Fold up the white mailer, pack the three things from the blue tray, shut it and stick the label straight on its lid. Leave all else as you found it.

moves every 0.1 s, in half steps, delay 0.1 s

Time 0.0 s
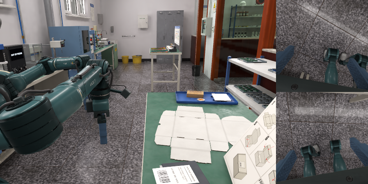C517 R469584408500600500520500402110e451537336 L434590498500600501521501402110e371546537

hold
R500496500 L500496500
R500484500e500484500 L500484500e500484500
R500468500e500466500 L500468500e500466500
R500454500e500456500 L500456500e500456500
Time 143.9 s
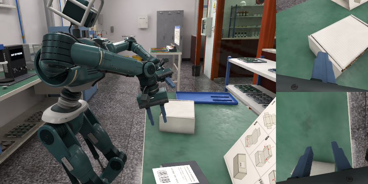C517 R517588434526597503403526504038e443513393 L549581542549555432414515451000e483525638

R475504391501492484500e401540467 L502498497513526498500
R474502385499492483500 L500498496513528498500
R474502383497492482500 L498498496512528500500e507526500
R475504381497492482500 L499498497510528499500
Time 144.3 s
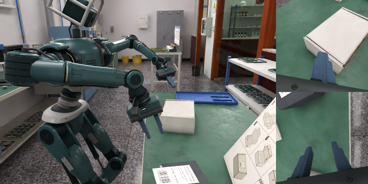C517 R512589410537593504407537498038e421523385 L550581541537560429407520469000e486522636

R474502383499492483500 L499498497511528497500
R473502380500492481500 L500498496513528498500
R475504381500492481500 L501498498513528498500
R479502408498494487500 L501498498508522498500
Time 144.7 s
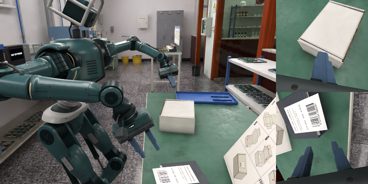C517 R506589384549587506413549493038e404531384 L550581541522566429403522490000e489525634

R490500456497496493500
L500500500502502501500
hold
hold
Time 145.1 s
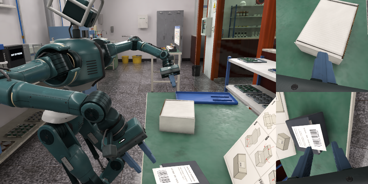C517 R503589372554584507417554489038e400533385 L550580541515569430403523501000e491525632

hold
hold
R501500503 L497500501
hold
R499500502
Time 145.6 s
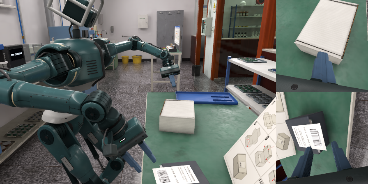C517 R503589373554584507417554489038e400533385 L550580541515569430403523501000e491525632

hold
hold
R519522500502500489500
R538544500505500477500
R543554498505502473500
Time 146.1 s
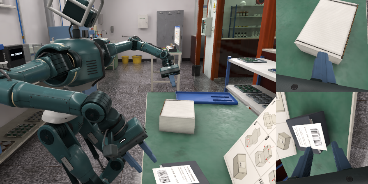C517 R504591373556582507418557489038e401533385 L550580541515569430403523501000e491525632

R539548498502502473462
R524526499502502482500
R508506498
R501494498
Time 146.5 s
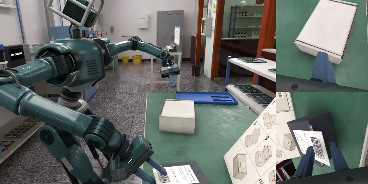C517 R512600373570571509429570492028e406533384 L550580541515569430403522501000e491525632

R500494500
hold
R503512499
hold
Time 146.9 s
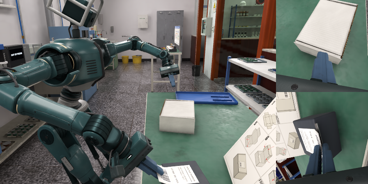C517 R512597373572569509431572491003e404533384 L549580541515569430403523501000e491525632

hold
hold
hold
R496506500
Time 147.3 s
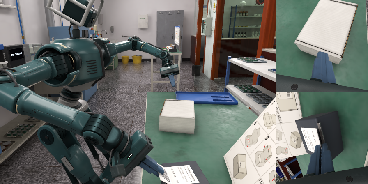C517 R513596373573568509432573491001e404534384 L549580541515569430403523501000e491525632

R497482501
R496454500
R497428501
R501422506
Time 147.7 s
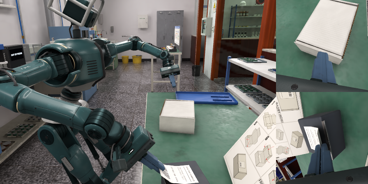C517 R512589373571570509430571492000e402533385 L550580541515569430403523501000e491525632

R504428512
R511442532
R517462557499504502500
R523482585499506502500
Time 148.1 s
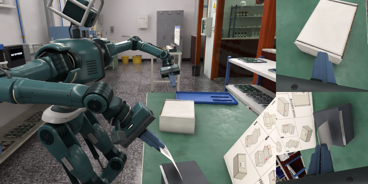C517 R514576376570571509430571492000e401532385 L550580541515569430403523501000e491525632

R529492602500508500500
R529498609500508500500e536482499
R530500612502508501500e549474497
R529500609502510501500e559470499
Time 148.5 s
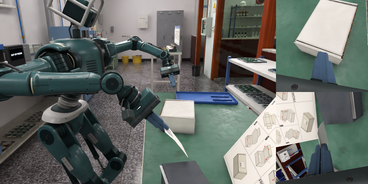C517 R519573397570571504429570495000e406530384 L550580541515569430403523501000e491525632

R528502611502510501500e569468502
R528500611501508498500
R527498608500508500500
R529500609502510501500
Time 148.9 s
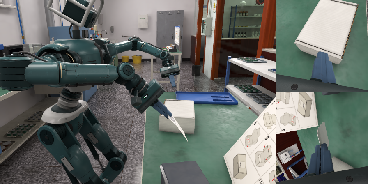C517 R526573421571571500429571500000e422523385 L550580541515570430403522501000e491525632

R529500609502510501500
R529500609500508500500
R531498610500508500500e611476556
R530498608500510500500e608476569
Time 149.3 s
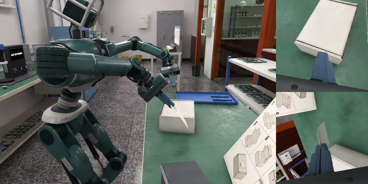C517 R532573445570571495429570505000e445518392 L550580541515570430403523501000e491525632

R529500609500510500500e605484581
R529500609500508500500e595488586
R528498611500508500500
R529498609500508500500
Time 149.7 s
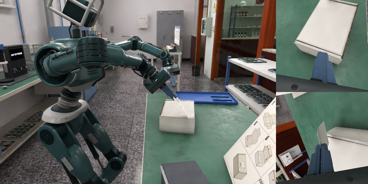C517 R539572469570571490430570510000e467514409 L550580541515570430403522501000e491524632

R529500609500508500500
R529500609500508500500
R528496604501508498500
R517498564
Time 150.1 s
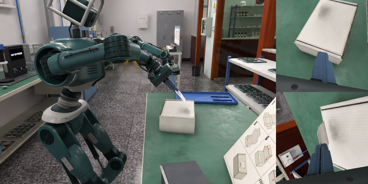C517 R546572493569571486430570515000e483515432 L550580541515570430403522501000e491524632

R505500522
hold
R499500497
hold
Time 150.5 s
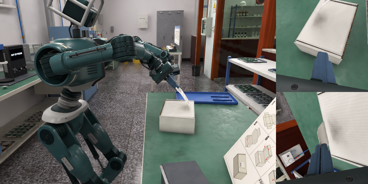C517 R548572501569571485431570517000e486516440 L550580541515570430403523501000e491524632

hold
R500518493498502499500
R500536488e502508501
R497536493e502508504
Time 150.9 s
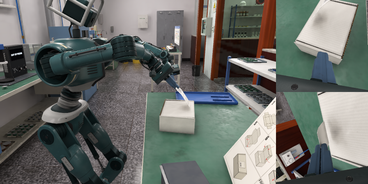C517 R548573501569571484431571517000e486516440 L550580541515569430403523501000e491524632

R494524499499500502500e503512502
R487522502e503512502
R483524504
R483526504
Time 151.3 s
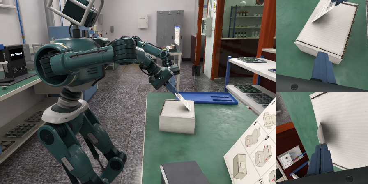C517 R546580500569571483431571516000e486518441 L550580541515569430403523501000e491524632

R483526504
R483528504501500503500
R486532503502500508500
R489530503505500519500
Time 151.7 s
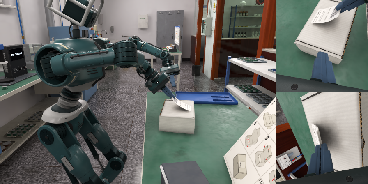C517 R542585501568571483430570516000e487521441 L550580541515569430403522501000e491525632

R491530504507500528500
R494528501507500530500
R497524501507500530500
R497518501508500529500
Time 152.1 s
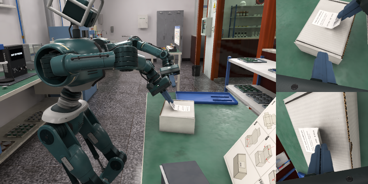C517 R540592501554583486419556519000e487525441 L550580541515569430403523501000e491525632

R497516501507500523514
R496518502502500515500
hold
hold
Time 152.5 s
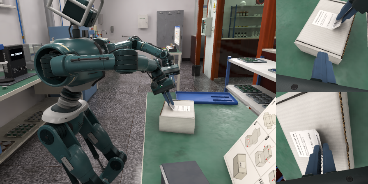C517 R540595501540591490411541521010e488527441 L550580541515569430403523501000e491525632

R498498499
R490498501
R478500505
R467498508
